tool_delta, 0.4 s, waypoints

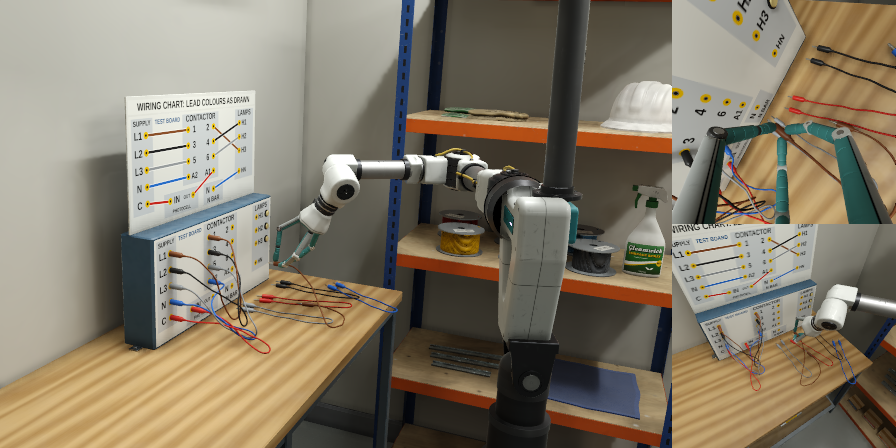R -123 542 1714, -52 82 22, 76 57 -32, 14, tips 0 -20 199, 10 2 196, -10 2 196. Base. Camera 1525, 1 24 97, 100 -5 0

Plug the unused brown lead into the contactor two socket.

R481401473501499497486t500501500i484498494m515499495 B500500500
